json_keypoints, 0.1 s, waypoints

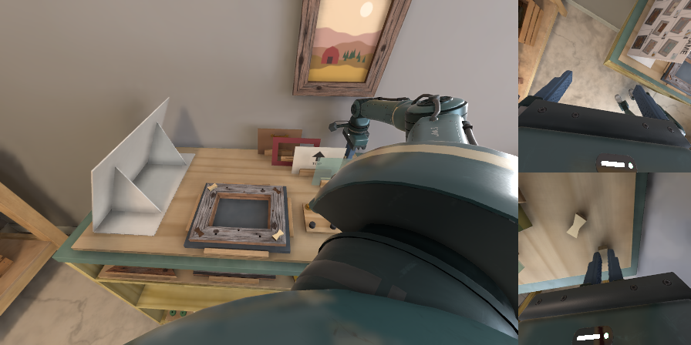R 283 -770 38, -1 -11 -99, 73 -68 7, 12. L 596 253 415, 29 -19 -94, -56 -83 -1, 110. Base. Head -45 42. Camera 88 -59 522, 52 -53 -67, -71 -71 0
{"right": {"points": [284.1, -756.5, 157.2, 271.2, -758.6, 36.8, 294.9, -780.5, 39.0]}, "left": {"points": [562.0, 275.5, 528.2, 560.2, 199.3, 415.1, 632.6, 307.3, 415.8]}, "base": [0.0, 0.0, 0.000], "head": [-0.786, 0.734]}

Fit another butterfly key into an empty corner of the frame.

{"right": {"points": [289.4, -726.2, 204.4, 281.2, -732.5, 84.5, 295.8, -746.1, 85.8]}, "left": {"points": [562.3, 275.2, 528.5, 560.4, 199.2, 415.1, 632.3, 307.5, 415.8]}, "base": [0.1, -0.2, -0.001], "head": [-0.768, 0.733]}
